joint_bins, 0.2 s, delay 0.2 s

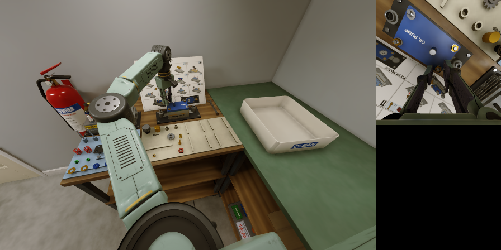R joints -23 103 87 59 81 99 111, 866 -84 98, 0 0 -100, -53 85 0, 24. Torso joints 598. Camera 235 -23 511, 68 -20 -70, -28 -96 0

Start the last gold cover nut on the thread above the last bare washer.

105 134 123 163 118 127 56 50 128
